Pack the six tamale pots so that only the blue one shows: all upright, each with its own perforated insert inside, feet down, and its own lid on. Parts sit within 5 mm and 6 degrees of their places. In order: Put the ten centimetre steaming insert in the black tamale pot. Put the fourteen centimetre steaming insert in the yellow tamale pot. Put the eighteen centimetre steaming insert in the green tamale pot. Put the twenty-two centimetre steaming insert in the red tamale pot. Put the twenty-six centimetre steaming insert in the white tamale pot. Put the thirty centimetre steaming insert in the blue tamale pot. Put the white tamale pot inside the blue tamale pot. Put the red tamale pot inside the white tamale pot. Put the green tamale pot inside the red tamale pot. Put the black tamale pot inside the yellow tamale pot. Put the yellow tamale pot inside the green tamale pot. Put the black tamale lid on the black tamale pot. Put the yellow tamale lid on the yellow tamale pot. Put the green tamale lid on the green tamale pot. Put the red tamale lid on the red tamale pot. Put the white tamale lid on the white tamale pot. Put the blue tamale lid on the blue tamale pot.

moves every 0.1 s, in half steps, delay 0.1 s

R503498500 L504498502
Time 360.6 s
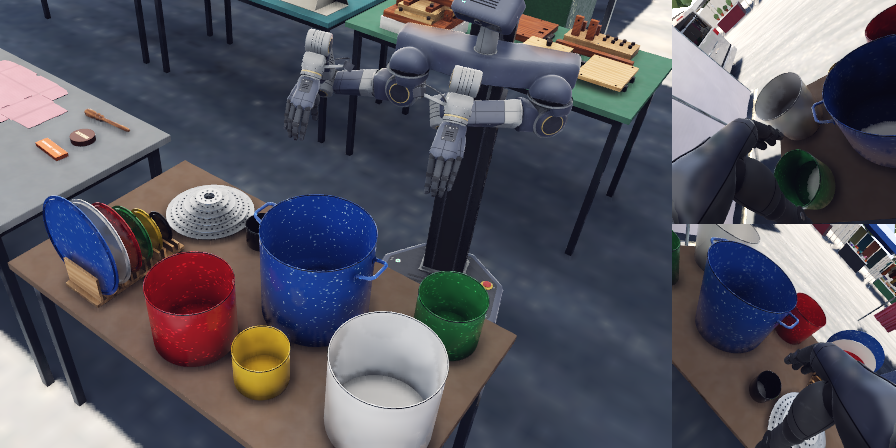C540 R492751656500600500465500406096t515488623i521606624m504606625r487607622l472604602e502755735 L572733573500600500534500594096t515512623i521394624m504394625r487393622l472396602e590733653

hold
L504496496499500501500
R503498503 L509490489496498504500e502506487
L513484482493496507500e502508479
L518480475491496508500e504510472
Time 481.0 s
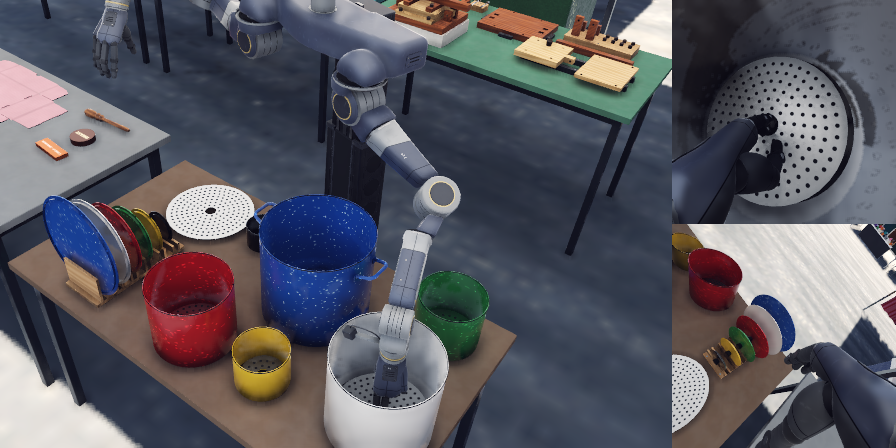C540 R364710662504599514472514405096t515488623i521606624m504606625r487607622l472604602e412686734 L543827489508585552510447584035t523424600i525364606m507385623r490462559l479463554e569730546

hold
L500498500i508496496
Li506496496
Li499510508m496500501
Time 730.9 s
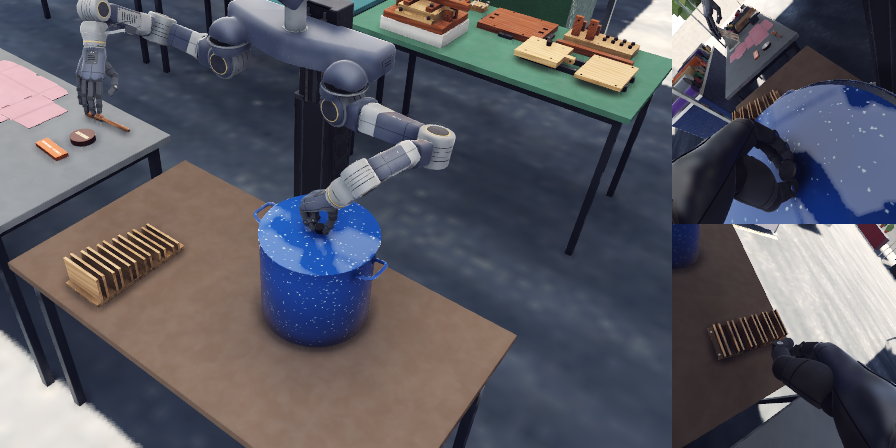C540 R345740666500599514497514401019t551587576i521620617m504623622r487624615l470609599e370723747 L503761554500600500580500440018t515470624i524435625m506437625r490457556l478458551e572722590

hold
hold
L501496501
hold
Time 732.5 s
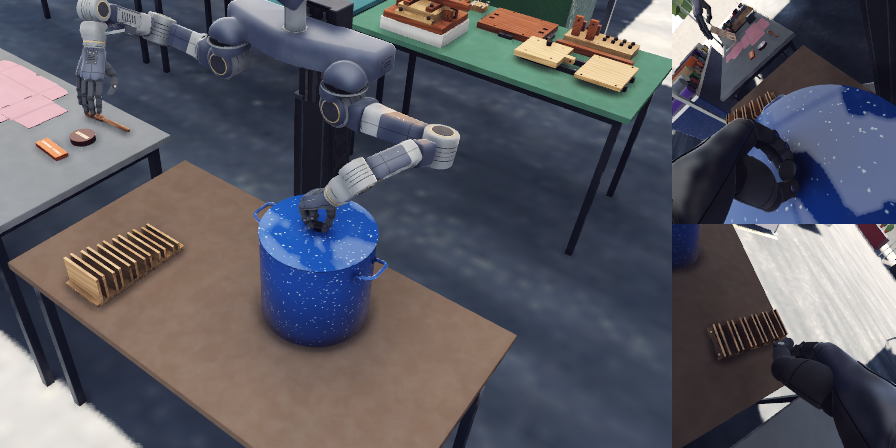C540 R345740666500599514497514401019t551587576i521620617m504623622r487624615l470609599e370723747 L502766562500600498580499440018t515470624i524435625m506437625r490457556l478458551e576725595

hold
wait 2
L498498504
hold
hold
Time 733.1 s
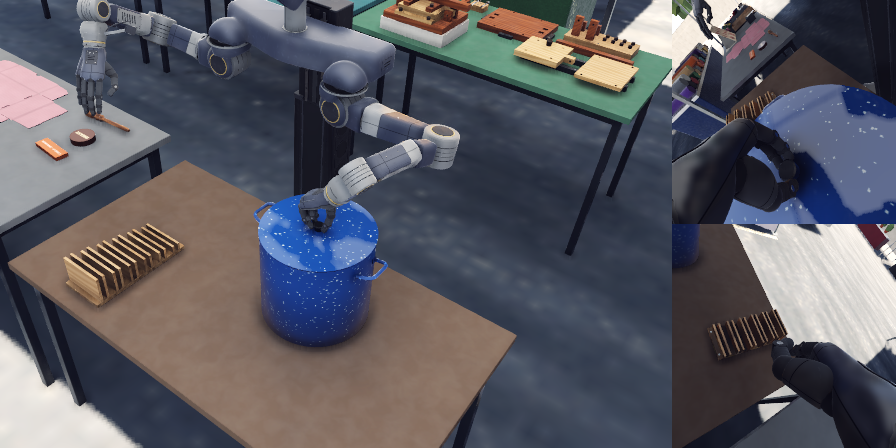C540 R345740667500599514497514401019t551587576i521620617m504623622r487624615l470609599e370723747 L502766562500600498580499440018t515470624i524435625m506437625r490457556l478458551e576725595

hold
L501498501t501493498i499505499m500503499
Lt500501500i500501500m500501500
L501496501t500501500i500498500m500499500
Lt500502500i500497500m500497500
L501496501t500503500i500496500m500496500
L501490501t500508500i500493500m500491500r500501502l500501501
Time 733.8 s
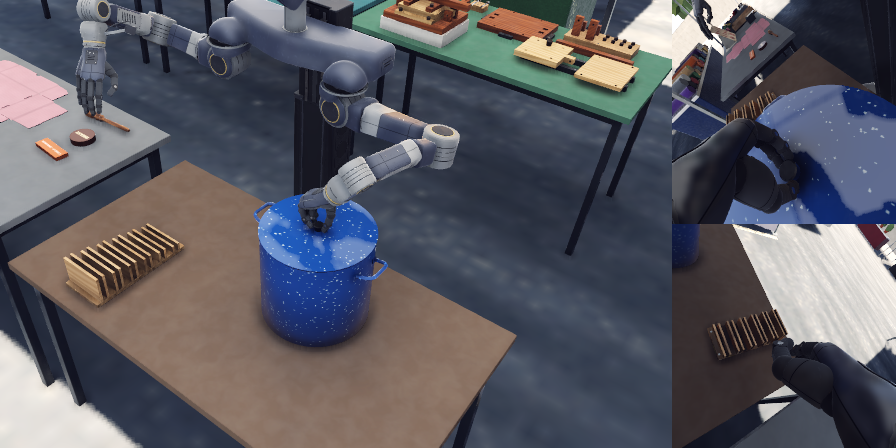C540 R345740667500599514497514401019t551587576i521620617m504623622r487624615l470609599e370723747 L502765562500600498580499440024t514472624i524433625m506435625r490457556l478458551e576725595

L501470501t500515500i500485500m500484500r500504504l501503503
L503448503t500521500i500479500m500479500r500501505l500501504
L511430506i500485500r500501503l500501503e500460503
L524422508t501509500i500493500r500499505l500499504e505454511
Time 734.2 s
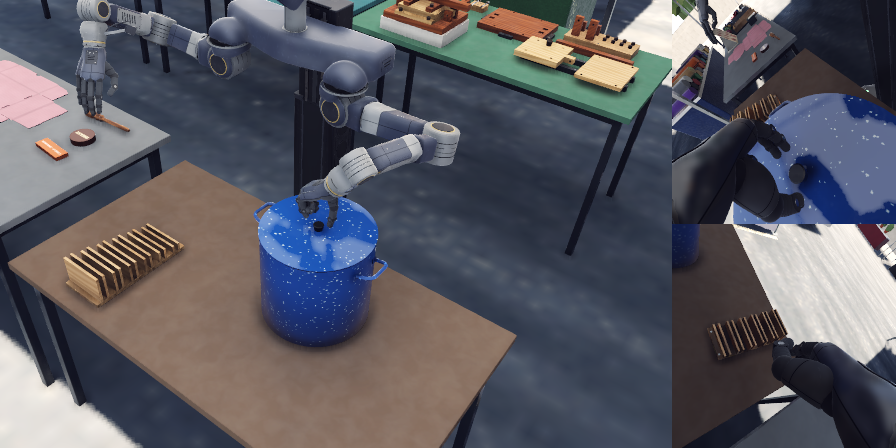C540 R345740667500599514497514401019t551587576i521620617m504623622r487624615l470609599e370723747 L502757562500600498580499440061t514490625i524414626m506416626r490459560l478460554e575722595

L549428514l501501504
L571442521l501501504
L586454524r500500502e531488551
L588462524500500500500r500501501e529486555
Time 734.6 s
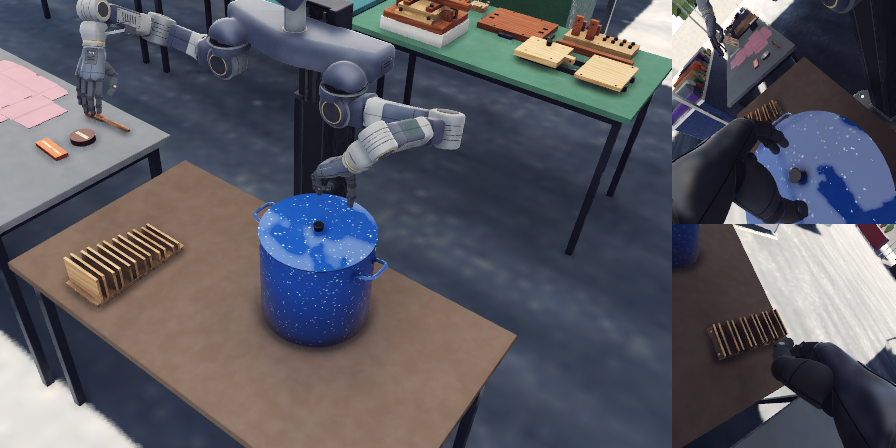C540 R345740667500599514497514401019t551587576i521620617m504623622r487624615l470609599e370723747 L514743566500600498580499440070t515496625i524411626m506411625r490459564l479461559e579715600

L574472521r500501501
L553482516r500501501
L527490508
L508496503
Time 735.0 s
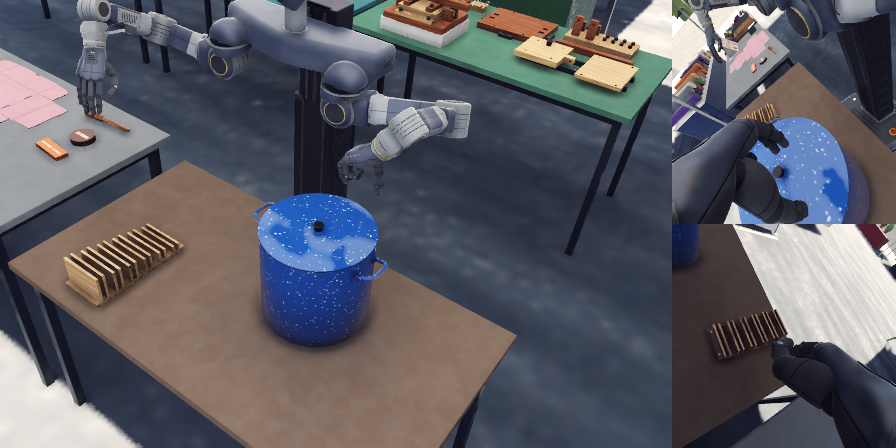C540 R345740667500599514497514401019t551587576i521620617m504623622r487624615l470609599e370723746 L528737570500600498580499440070t515496625i524411626m506411625r490460566l479461559e584714610

hold
hold
hold
hold
hold
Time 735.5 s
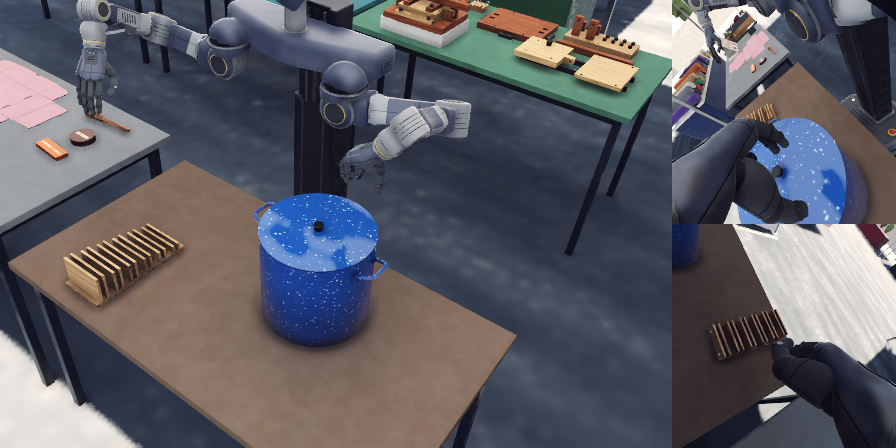C540 R345740667500599514497514401019t551587576i521620617m504623622r487624615l470609599e370723746 L528737570500600498580499440070t515496625i524411626m506411625r490460566l479461559e584714611

L501500501
hold
hold
hold
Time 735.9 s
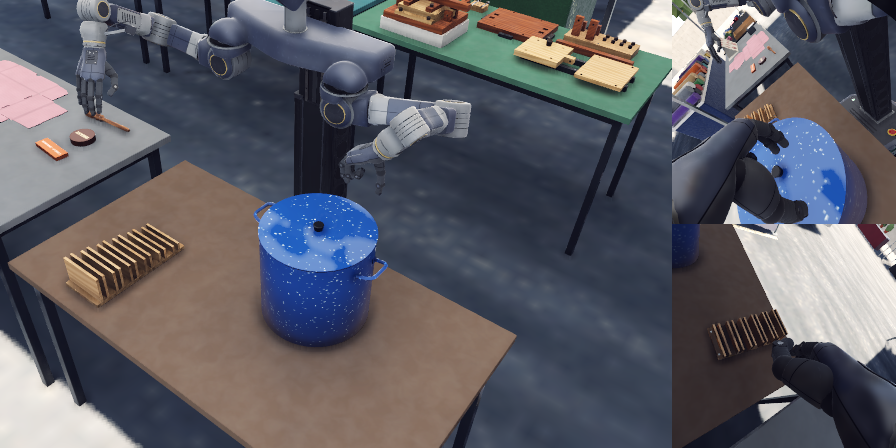C540 R345740667500599514497514401019t551587576i521620617m504623622r487624615l470609599e370723746 L528737570500600498580499440070t515496625i524411626m506411625r490460566l479461559e584714611

hold
hold
hold
hold
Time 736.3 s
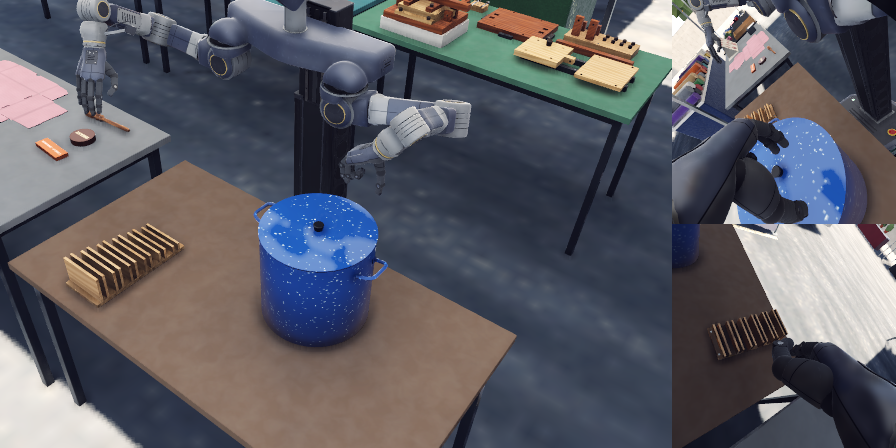C540 R345740667500599514497514401019t551587576i521620617m504623622r487624615l470609599e370723746 L528737570500600498580499440070t515496625i524411626m506411625r490460566l479461559e584714611

done
